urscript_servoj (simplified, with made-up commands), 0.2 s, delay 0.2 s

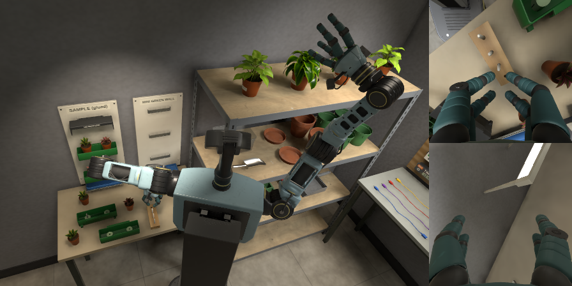R joints 157 19 -8 47 71 -91 -23, 169 -193 1157, 53 78 33, -65 13 75, 112, tips 19 -66 131, 19 66 131, -19 66 131, -19 -66 131. L joints 45 85 -91 120 -121 53 134, 286 357 96, -1 0 -100, 2 100 0, 17, tips 19 16 131, 19 -16 131, -19 -16 131, -19 16 131. Torso joints 840. Base. Camera -650 2 1421, 75 5 -66, 16 -98 11
right: servoj([2.7442, 0.3259, -0.1419, 0.8146, 1.2374, -1.5827, -0.3938])
right: rq_move(0)
right: set_thumb([0.019, -0.066, 0.131])
right: set_index([0.019, 0.066, 0.131])
right: set_middle([-0.019, 0.066, 0.131])
right: set_ring([-0.019, -0.066, 0.131])
left: servoj([0.7773, 1.4888, -1.5969, 2.0984, -2.1169, 0.9325, 2.3442])
left: rq_move(217)
left: set_thumb([0.019, 0.016, 0.131])
left: set_index([0.019, -0.016, 0.131])
left: set_middle([-0.019, -0.016, 0.131])
left: set_ring([-0.019, 0.016, 0.131])
set_torso([0.840])
set_base([0.000, 0.000, 0.0000])

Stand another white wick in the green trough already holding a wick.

right: servoj([2.7435, 0.3259, -0.1416, 0.8157, 1.2377, -1.5822, -0.3942])
left: servoj([0.7758, 1.4807, -1.5962, 2.1018, -2.1332, 0.9341, 2.3428])
left: rq_move(218)
left: set_ring([-0.019, 0.015, 0.131])
set_base([0.000, 0.000, -0.0002])
